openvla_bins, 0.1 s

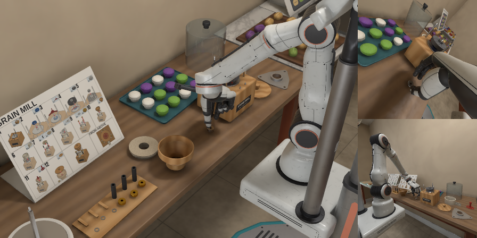R 122 -2 1921, -1 78 63, 36 -58 73, 34, tips 21 39 177, 33 94 178, 9 94 178, -14 57 94, -30 56 85. Base. Camera 1275, 1 -78 -63

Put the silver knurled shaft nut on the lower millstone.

128 133 132 128 128 128 63 128 128 128 128 128 128 128 128 128 128 128 128 128 128 128 128 128 128
